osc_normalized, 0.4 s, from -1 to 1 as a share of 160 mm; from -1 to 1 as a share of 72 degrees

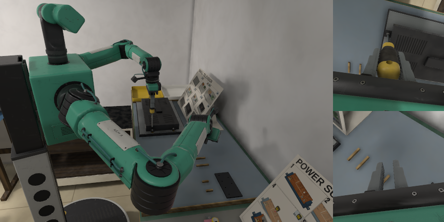R 587 -348 138, 62 36 -70, 50 -87 0, 18. L 454 -27 204, -1 1 -100, 30 95 1, 32. Base. Camera -5 -965 684, 45 77 -45, 87 -49 3

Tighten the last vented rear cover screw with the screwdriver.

[0.000, 0.000, 0.000, 0.000, 0.000, 0.000, 0.67, 0.002, -0.009, -0.004, -0.002, 0.000, 0.710, 1.00, 0.000, 0.000, 0.000]
